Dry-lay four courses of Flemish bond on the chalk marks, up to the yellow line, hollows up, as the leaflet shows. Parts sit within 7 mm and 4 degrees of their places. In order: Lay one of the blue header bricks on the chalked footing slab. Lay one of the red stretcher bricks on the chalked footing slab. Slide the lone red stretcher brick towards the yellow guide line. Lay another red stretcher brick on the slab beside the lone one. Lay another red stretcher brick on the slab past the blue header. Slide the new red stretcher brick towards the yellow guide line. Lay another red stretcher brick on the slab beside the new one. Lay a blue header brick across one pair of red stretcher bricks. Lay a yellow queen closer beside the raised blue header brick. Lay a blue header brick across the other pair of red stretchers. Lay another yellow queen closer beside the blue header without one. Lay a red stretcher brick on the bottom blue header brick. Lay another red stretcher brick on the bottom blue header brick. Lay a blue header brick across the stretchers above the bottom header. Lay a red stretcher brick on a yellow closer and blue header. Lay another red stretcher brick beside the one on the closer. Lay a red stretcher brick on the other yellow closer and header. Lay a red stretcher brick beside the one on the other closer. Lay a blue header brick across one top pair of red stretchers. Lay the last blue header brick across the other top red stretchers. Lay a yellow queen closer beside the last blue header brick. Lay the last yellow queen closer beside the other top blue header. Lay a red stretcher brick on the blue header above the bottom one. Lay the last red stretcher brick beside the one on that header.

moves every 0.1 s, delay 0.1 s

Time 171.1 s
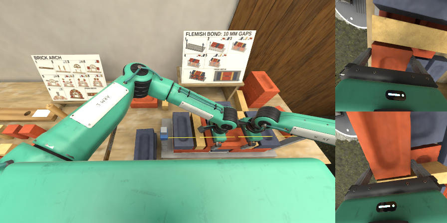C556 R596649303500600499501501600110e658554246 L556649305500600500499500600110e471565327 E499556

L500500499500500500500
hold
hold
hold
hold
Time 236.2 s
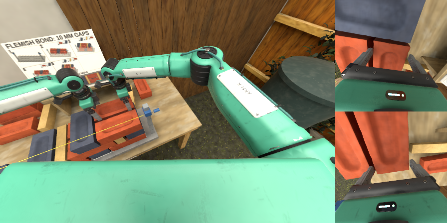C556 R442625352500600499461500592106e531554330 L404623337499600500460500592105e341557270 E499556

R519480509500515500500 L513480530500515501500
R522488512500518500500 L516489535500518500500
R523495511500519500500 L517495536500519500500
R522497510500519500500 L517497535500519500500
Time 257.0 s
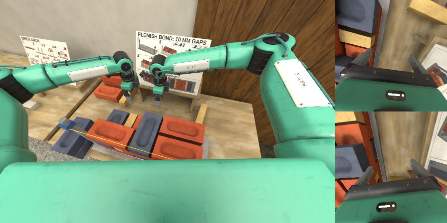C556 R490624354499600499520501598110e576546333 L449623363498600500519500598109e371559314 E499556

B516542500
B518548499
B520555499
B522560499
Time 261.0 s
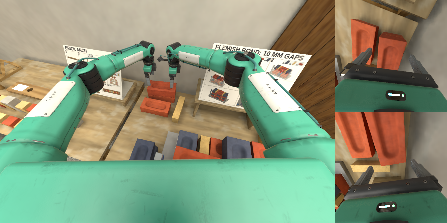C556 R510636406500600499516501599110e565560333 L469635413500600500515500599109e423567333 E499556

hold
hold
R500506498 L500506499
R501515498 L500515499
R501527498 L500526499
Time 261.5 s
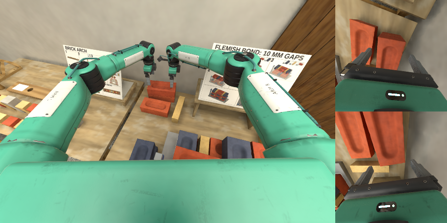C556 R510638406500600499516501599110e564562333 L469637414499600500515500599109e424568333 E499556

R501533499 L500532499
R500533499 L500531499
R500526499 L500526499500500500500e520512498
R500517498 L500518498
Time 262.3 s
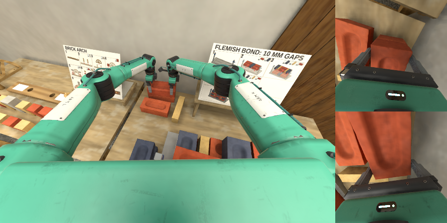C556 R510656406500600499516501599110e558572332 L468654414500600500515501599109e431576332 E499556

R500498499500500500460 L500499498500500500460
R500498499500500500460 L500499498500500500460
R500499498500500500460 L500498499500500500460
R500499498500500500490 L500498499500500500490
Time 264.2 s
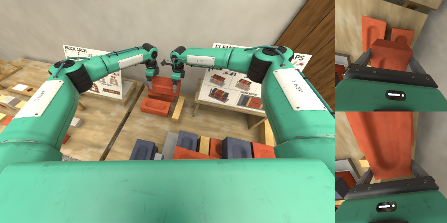C556 R515632387500600500525500597103e583554330 L475631398499600499523501597102e413564331 E499556

R515464456500504501500e533479489 L517463464501505499500e490486499
R515465454500505501500e532480487 L518464463501505499500e491485498
R515467454499504501500e530482486 L518466462500505500500e495486499
R516468454499504500500e529483485 L519467462500505500500e498487500
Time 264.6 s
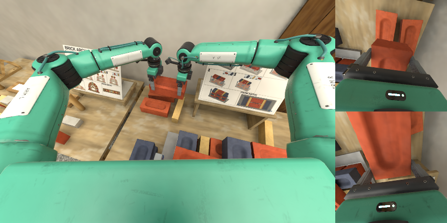C556 R522618367500600499533501594103e602542323 L482617381499600499531501595102e405557330 E499556

R518470454500504500500e529484483 L521469462501505499500e501487500
R521473453500504500500e530486481 L524471462501505500500e505488503
R524477454499504501500e532488478 L527475462500505500500e511490504
R529482455499504500500 L532480463500504500500e517493505
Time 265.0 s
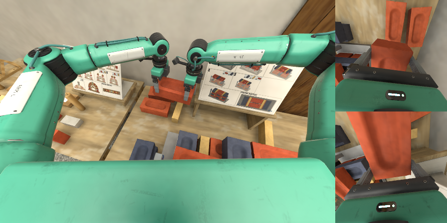C556 R529609351500600500539500592103e612537317 L490608368499600499538501592102e405553330 E499556

R533487457500504500500 L537485464501504499500e522495506
R536491458500504500500 L539489466501504499500e529495507
R538494460499504500500 L541492467501504500500e533496507
R539496460499504500500 L542493467500504500500e536500507
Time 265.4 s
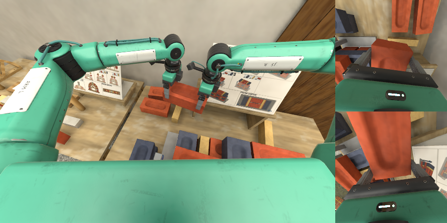C556 R544605332499600500547500588103e631535300 L508605352499600500545501589102e417550333 E499556

R538497462499504499500 L542494469501504499500e537498505
R534497465499503499500 L538495471501504499500
R529498469499503499500 L532496474500503499500
R522497477 L524495481501502499500
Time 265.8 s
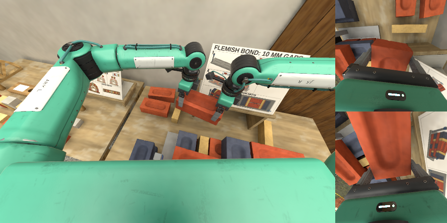C556 R559606318499600500552501586103e644539283 L523606340499600500551501586102e431551335 E499556

R515497484499501499500 L517495487501501499500
R509497489 L510495492501501499500
R505496492 L507494495
R502496495 L503494497
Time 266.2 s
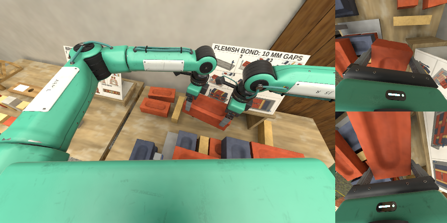C556 R564607313499600500553500585103e648540277 L528606336499600500552501585102e436552335 E499556

L501494498
hold
hold
B497499504
B487495514
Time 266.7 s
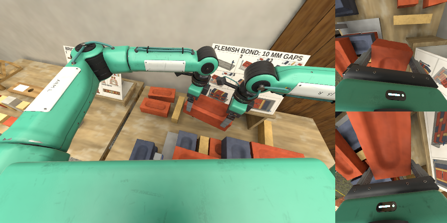C556 R564607313500600500553501585103e648541275 L529606335499600500552501585102e437552334 E499556

B472489528
R499495494 B459483541
B450479551
B447478555
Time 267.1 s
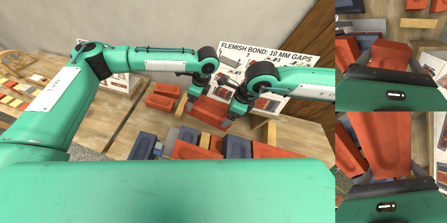C556 R565607312500600500553500585103e649541274 L529606335499600500552501585102e439551337 E499556

L499496501500500499500 B447478555
B452480550
L499496502 B462484540
B474489527
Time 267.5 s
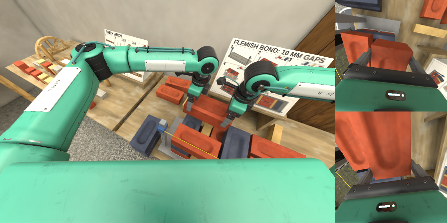C556 R564607313500600500553501585103e649541276 L529606336499600500552501585102e438552339 E499556

B488495512
hold
hold
hold
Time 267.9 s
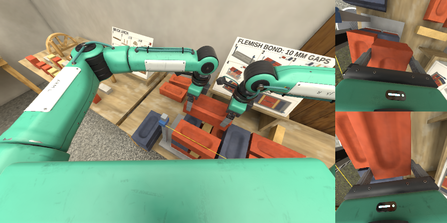C556 R564607314499600499553501585103e648541276 L529606336499600500552501585102e437552335 E499556

hold
hold
hold
hold
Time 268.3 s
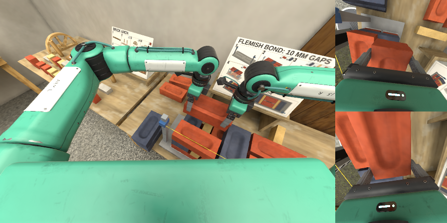C556 R564607313499600500553501585103e648541276 L529606336499600500552501585102e437552335 E499556

hold
R499502498500500500500 L499502498500500500500
R500510496 L500510497
R502522495 L502523496
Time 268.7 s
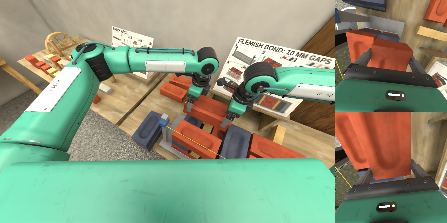C556 R565609313499600500554501584103e649541275 L529608336499600500552501585102e437552335 E499556

R503531496 L503532497501500499500
R501535497 L501536497
R499533497e497511506 L499534497
R498525494e497508506 L498525494e503514499
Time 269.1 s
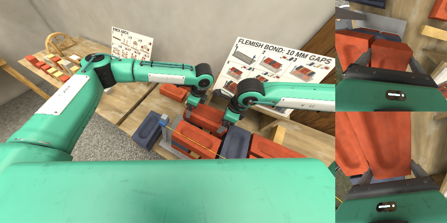C556 R565623312500600500554500584103e649547276 L530623335500600500552500585102e438560334 E499556

R498517491e499507503 L499517492e503509499
R499509492e500505503 L499509493e503504500
R499509495499500500510 L499509495501500500510
R499505498499500500503 L499504498501500500503
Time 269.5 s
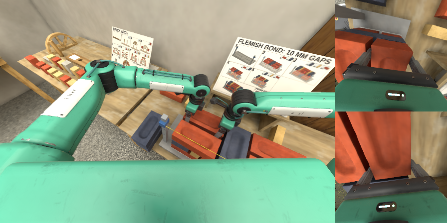C556 R566632310500600500554500584103e648550278 L530631333500600500553500585103e439566334 E499556

L498503498
hold
hold
hold
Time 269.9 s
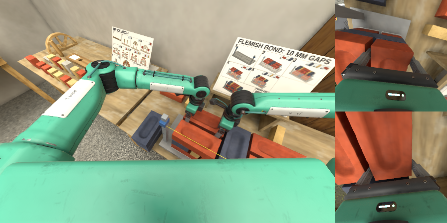C556 R566633310500600499554501584106e648551279 L531633333500600501553500585105e439566334 E499556

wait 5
R498498499 L498499499
hold
hold
R498499499 L498499499
hold
R499496499 L498496499
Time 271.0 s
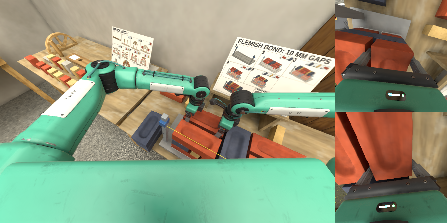C556 R565633310500600499554501584106e648550279 L530633333500600501552500585105e439566334 E499556

R499482499 L498483499
R499468499 L496467498500500500500
R497465499501504500500 L487459495500496500500
R494472501500508500500 L476460491499491500505
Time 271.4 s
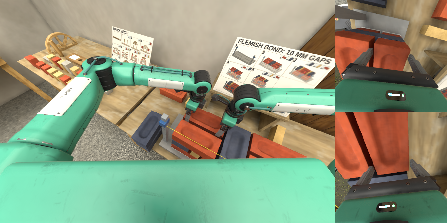C556 R565625310500600499554501584106e649548277 L529624333500600501552499585105e438563334 E499556

R485480505500513500500 L468462485499485500500e472480500
R475487509500517499505 L466466478499482500500e471481499
R467492512500518499500e476491539 L467472473500480500500e473484498
R464496513500518500500e472494540 L468476472500480501500e474488497
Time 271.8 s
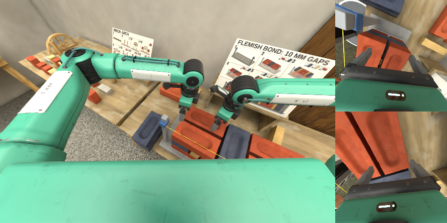C556 R557617314500600499572500569110e643544288 L516608325500600501529499596110e424553335 E499556

R461497514500518500500e467493542 L468477473499480501500e473488497
R459499513500519500500e465496541 L466482473499480500500e470491495
R457500514500519500500e464498539 L462488476499479500500
R457500514500518500500e462499536 L460493479499480500500
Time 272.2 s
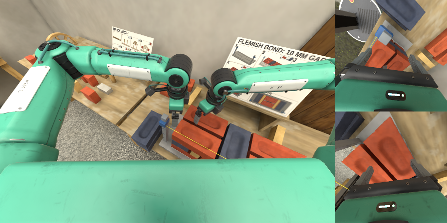C556 R542617320500600499587500550110e632541301 L504601316500600501504499600110e415549333 E499556

R457500515500519500500e459500534 L460499483499480500500
R457500515501519500500e461501530 L461506486500480500500
R458502514501518501500e461502526 L464514489500480501500
R458502514500518501500 L466518492499480501500
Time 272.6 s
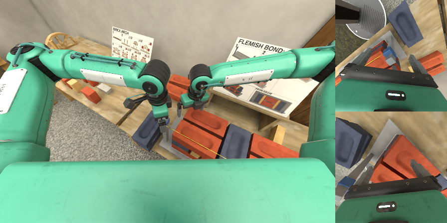C556 R523617328500600499598500521110e613541318 L486603309500600501471499596110e396550328 E499556

R458503514500519500500 L469522495499480500500
R457505514500519500500 L470525497500480500500
R458510513501519500500 L472527497500480500500
R461514512501518500500 L474527498500480500500
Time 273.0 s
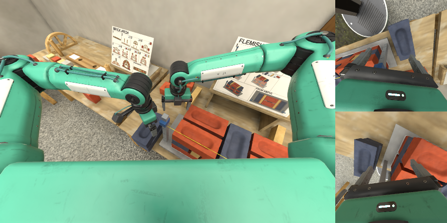C556 R506620334501600499600499494110e595543327 L473613308500600500444500583110e383556321 E499556

R463518511501518500500 L476528498500480500500
R464521510500518501500 L479529499500480500500
R465523508500518501500 L482530498500481500500
R468523507501517500500e465515507 L485530498500482500500e486514485
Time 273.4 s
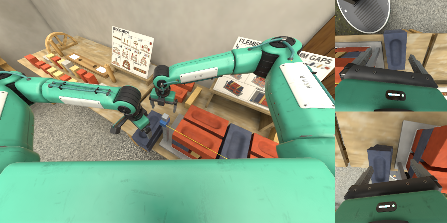C556 R492627339500600499596499471110e583548331 L465624308500600500425500566110e375562315 E499556

R474519505501514500500e470511505 L489525498500485500500e489511488
R480514503501511501500 L492518498500489500500
R488509501501507501500 L496512498500493500500
R493505501500504500500 L498507499501496501500
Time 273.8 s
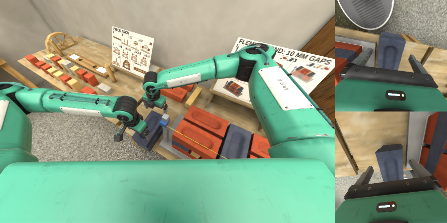C556 R481636341500600500588500452110e570554334 L460635308500600500413500550110e369569309 E499556

L500503499501498501500
hold
R501499499 L501499499
hold
hold
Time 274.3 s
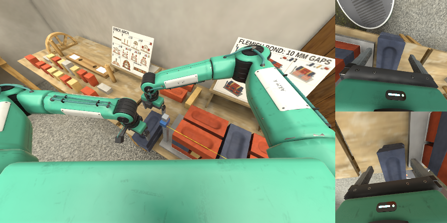C556 R480637342501600499587499451110e569555334 L460636308499600501412499548110e369570309 E499556

hold
R502499499 L502499500
R503499499
hold
L502499499
hold
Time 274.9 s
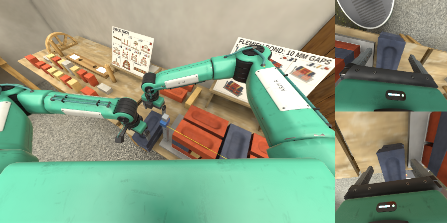C556 R481637341501600499587499451110e569555334 L460636308499600501412499548110e369570309 E499556

hold
R501507499 L500507499
R501516499 L500516499499500500500
R501527500 L500527500
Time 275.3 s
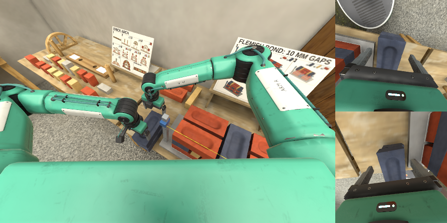C556 R481638342501600499587499451110e569555334 L460637308499600501412499548110e369571309 E499556

R500533500 L500534500
R500532499 L501533499
R501526498 L501525499
R501518499501500500500 L501518499
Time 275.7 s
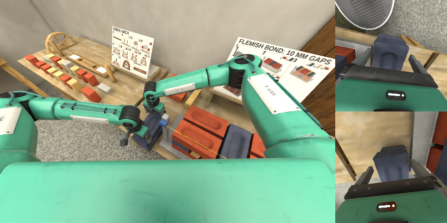C556 R481650342501600499587499451110e567563333 L460650308499600499412499548110e370578307 E499556

R501512499 L501512499
R501505499 L501505499
hold
hold
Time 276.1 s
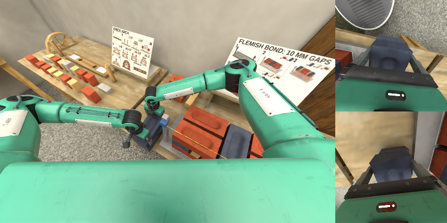C556 R481656342501600500587499451110e566567333 L460656308499600500412499548110e371581307 E499556

R500499499500500500460 L501499499500500500460
R500499499500500500460 L501499499500500500460
R500499500500500500460 L500500499500500500460
R500499500500500500490 L501500499500500500490
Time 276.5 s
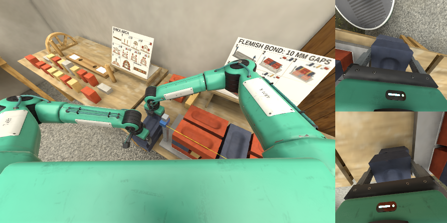C556 R481656342501600500587499451103e566567333 L460656308499600500412499548102e370581307 E499556

R500499500500500500490 L501500499500500500490
R500499500500500500490 L501500499500500500490
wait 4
R500491500 L500491499e499493502
R500481500 L501481499e497488503
R501464501 L501465501e497481504
R503448500501501501500 L502452501501501500500e497475505
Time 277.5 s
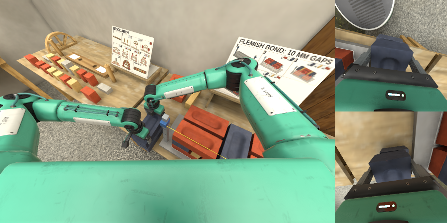C556 R481653341501600499587498451103e567565332 L460652308499600499412500548102e371579306 E499556

R504440501 L503441502e498470506
R505441502500501501500 L504441503500501500500e499470506
R506441504500501500500 L504442505500501500500e499469506
R506443504500502500500 L504444506501502500500e501470506
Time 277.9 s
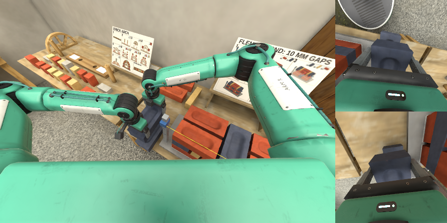C556 R482631343501600499586499450103e570553333 L461630310499600499413500549102e370568310 E499556

R507443503 L505443505e502470506
R509442503500501501500 L507443505501501500500e505466507
R511443503 L510443505501501500500
R514444503500501500500 L513445505
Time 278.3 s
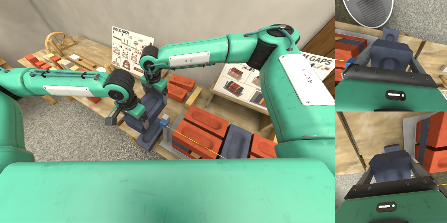C556 R485608344501600500585499448103e575540332 L463607312499600499414500552102e371555312 E499556

R519446502 L518447505
R525449500 L524450503501500500500
R535458496e532480488 L534458498501500500500
R543466492e540484485 L544466493
